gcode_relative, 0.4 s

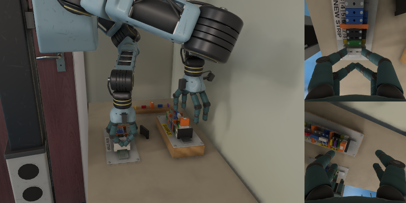R 411 -119 168, 0 0 -100, 21 -98 0, 92, tips 18 -54 131, 19 54 131, -19 54 131, -19 -54 131. L 191 -65 63, 0 1 -100, 99 -15 0, 26, tips 19 19 131, 19 -24 131, -19 -5 127, -19 5 127. Base. Camera -5 -832 542, 34 86 -39, 94 -35 3

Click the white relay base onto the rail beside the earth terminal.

T1 G91 G1 X0.0 Y0.0 Z0.0 A0.0 B0.0 C0.0 S92.2
T2 G91 G1 X0.0 Y1.0 Z-13.0 A0.1 B-0.2 C0.0 S10.8
